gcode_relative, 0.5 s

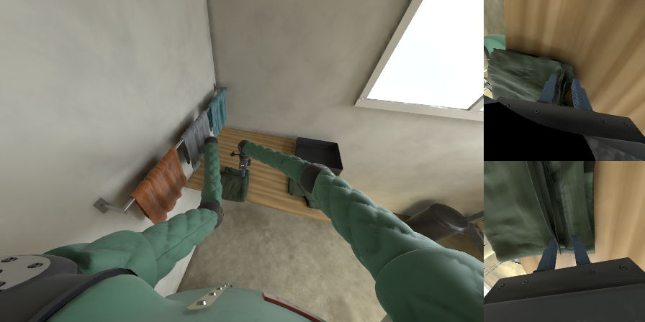R 854 111 823, -21 0 -98, 98 -3 -21, 30. L 858 326 824, -21 0 -98, 98 -2 -21, 30. Base. Head 9 46. Camera 149 14 1692, 68 10 -72, 15 -99 0

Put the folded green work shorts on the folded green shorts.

T1 G91 G1 X12.0 Y-5.0 Z20.1 A-0.1 B-7.3 C-0.3 S34.8
T2 G91 G1 X12.0 Y-4.6 Z20.3 A-0.1 B-7.0 C0.0 S37.1
